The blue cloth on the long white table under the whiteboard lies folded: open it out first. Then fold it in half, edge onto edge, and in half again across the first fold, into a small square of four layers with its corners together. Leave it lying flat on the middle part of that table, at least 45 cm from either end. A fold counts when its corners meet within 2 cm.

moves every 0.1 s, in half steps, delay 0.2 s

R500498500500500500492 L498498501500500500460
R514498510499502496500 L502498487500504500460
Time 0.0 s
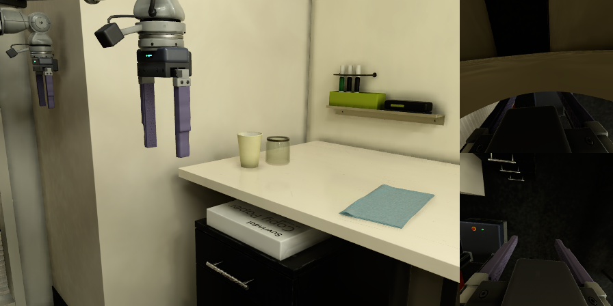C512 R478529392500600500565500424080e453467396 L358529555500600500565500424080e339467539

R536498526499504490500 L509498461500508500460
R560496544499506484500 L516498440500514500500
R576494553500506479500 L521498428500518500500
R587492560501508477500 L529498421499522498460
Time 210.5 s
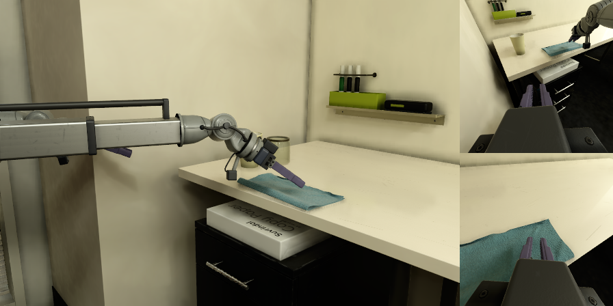C512 R547571485580559512515500401025e473533469 L431559520589540522524500403014e352533501

hold
L498498501
R503500497501500502500
R512506492499496504500
R517514488499494509500
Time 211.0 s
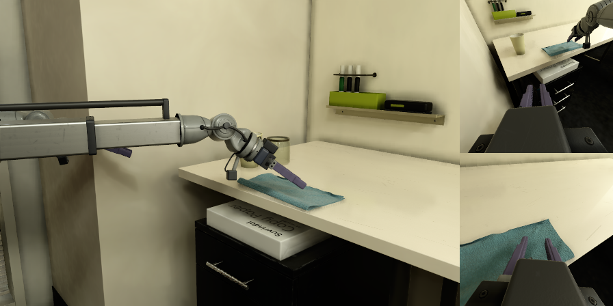C512 R547571485580559512515500401036e473533469 L431559520589540522524500403014e352533501

R517520488498496513500
R514520491498498513500
R511518494497498511500
R505514496497500509500
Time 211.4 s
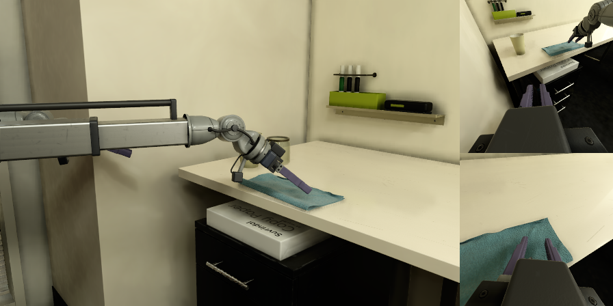C512 R550574483575564514518500402036e479533467 L431559520589541522524500403014e351533501

R502512499499500509500
R500508500498500507500
hold
hold
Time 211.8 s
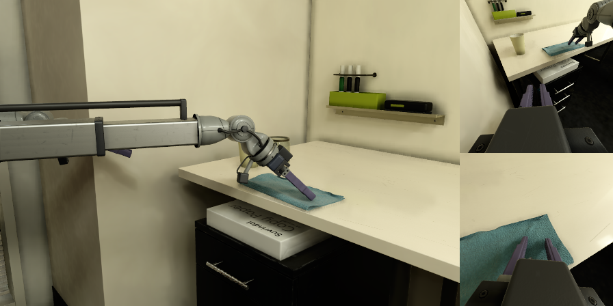C512 R552578482570570513519500402036e484533466 L431559520589541522524500403014e351533501

hold
R508500491
R515500482
R524500476500498500500
R527498472
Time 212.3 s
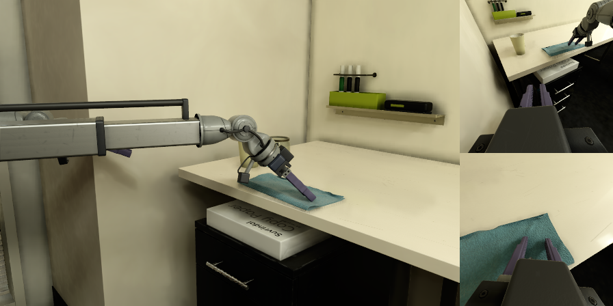C512 R553578481569571513519500402036e486533465 L431559520589540521524500403014e351533501

R532500469500498500500
R533500466500498500500
R533498466500498500500
R531498467500498500500
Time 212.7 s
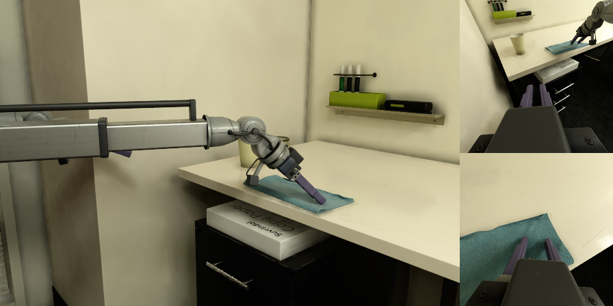C512 R558578475569571514520500402036e492533459 L431559520589540522524500403014e351533501

R528500470500498500500
R524500476
R519498481500498500500
R516498484
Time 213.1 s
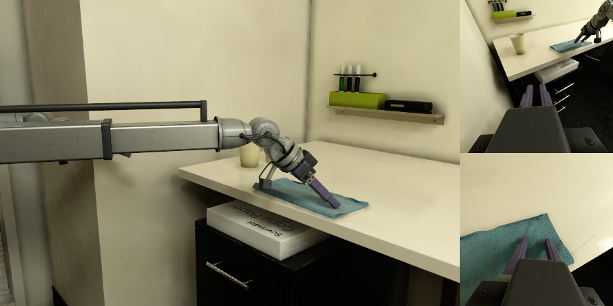C512 R564578469569571515522500402036e497533453 L431559520589540522524500403014e351533501

R510500491
R503498497
R500486500501498491500
R499472503503498484500
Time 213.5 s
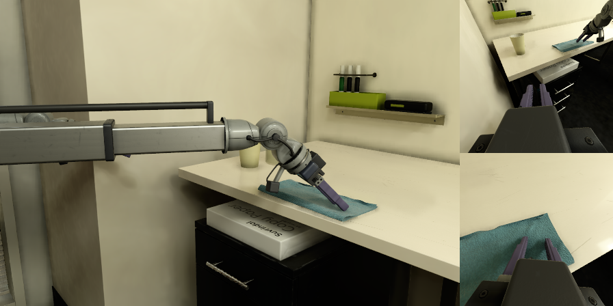C512 R567578466569571516523500403036e499533451 L431559520589540522524500403014e352533501

R490462509506492479500
R480456521505486477500
R466458538506478479500
R451464556505472484500
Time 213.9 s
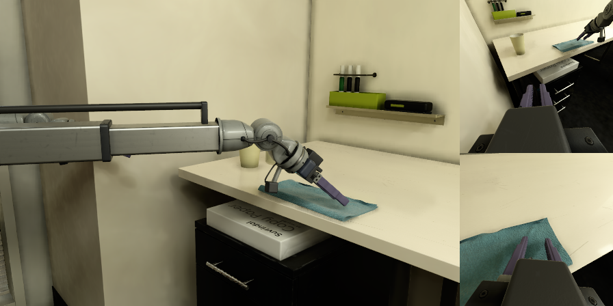C512 R566574467574564520525500403036e495534450 L431559520589541522524500403014e352534501

R439476566505470490500
R430488569503472495500
R424494564499476498500
R424498556500478500500
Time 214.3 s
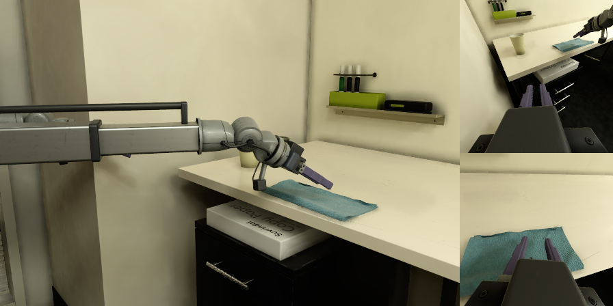C512 R557567477576554536542500409036e485533450 L431559520589541522524500403014e351533501

R431500546501484502500
R440502536499488503500
R452504526499492503500
R461502521499494503500
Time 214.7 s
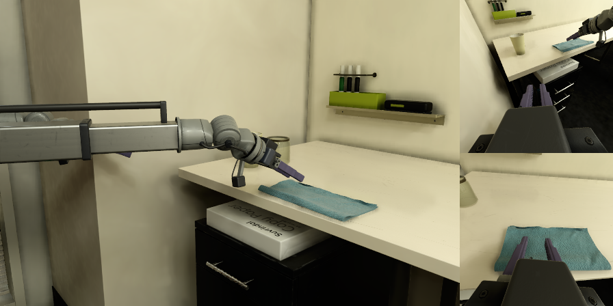C512 R542567489570553547556500417036e473533454 L431559520589541522524500403014e351533501

R476500512
hold
R500498500
hold
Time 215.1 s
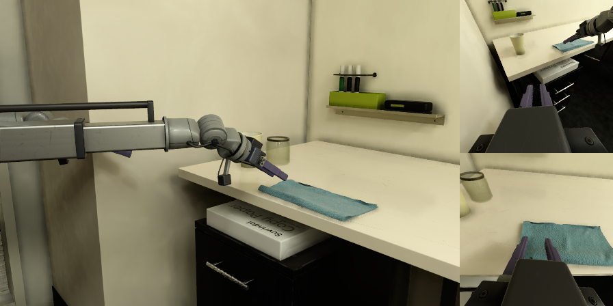C512 R534568494567555550560500420036e467533456 L431559520589541522524500403014e351533501

R498498501
hold
R492504501499498503500
R480514502494496506500
R475524502491498511500
R482528502490498514500
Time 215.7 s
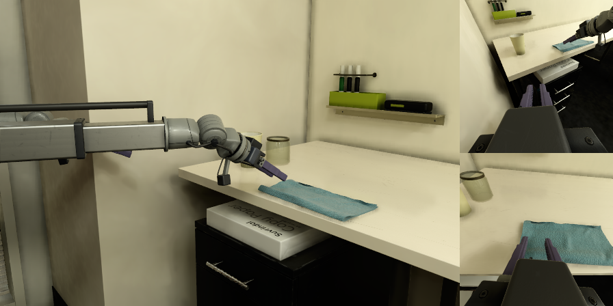C512 R533569494566556550560500420036e467533456 L431559520589541522524500403014e351533501

R492528502488498514500
R499524503489500512500
R501518502493500511500
R501514502494500508500
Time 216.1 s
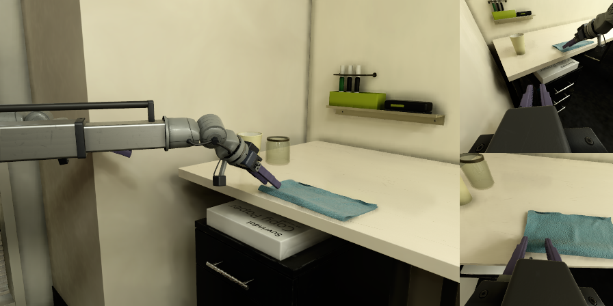C512 R529574494560565547561500421036e468533458 L431559520589541522524500403014e351533501

R500510500496500506500
hold
R498492501501500497500
R499478503507500489500
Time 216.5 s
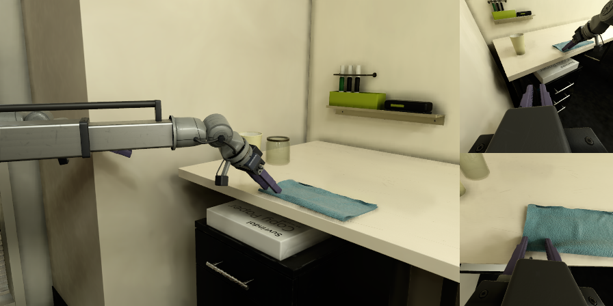C512 R530578494556571543561500421036e471533460 L431559520589540522524500403014e351533501

R501468497510500486500
R507470489510500486500
R515480481506500492500
R518492477
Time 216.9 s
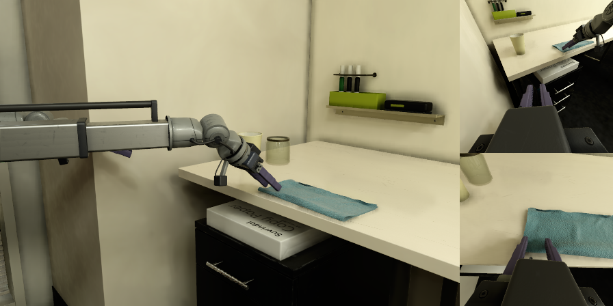C512 R530575494560566546561500421036e468533458 L431559520589541522524500403014e352533501

R513498483
hold
hold
hold
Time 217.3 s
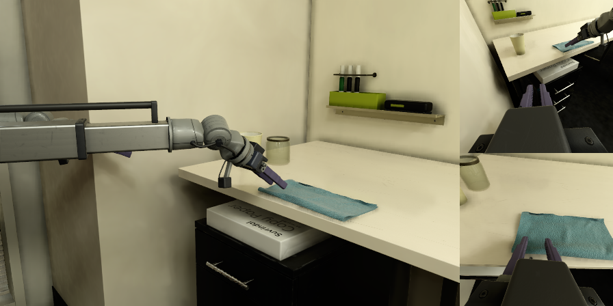C512 R533573490562562548561500421036e470533454 L431559520589541522524500403014e351533501

R512494479
R526492458501500497500
R537494446
R536498450
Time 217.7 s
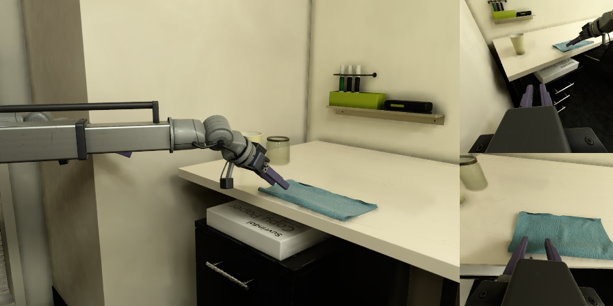C512 R535572487562562548561500421036e471533453 L431559520589541521524500403014e352533501

R529512461496500506500
R518524477489500512500
R508528491488500514500
R501522497491500511500
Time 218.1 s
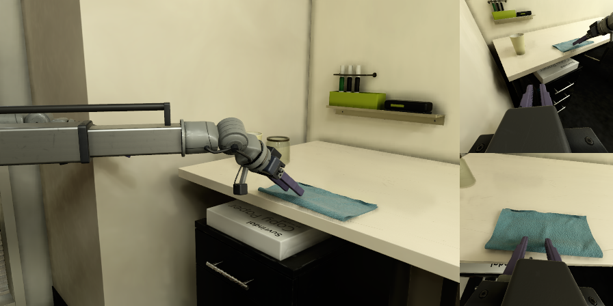C512 R542575478560566546561500421036e480533444 L431559520589541522524500403014e351533501

R498510501494500508500
R498500501499502503500
R498484501504500494500
R499470498510500486500
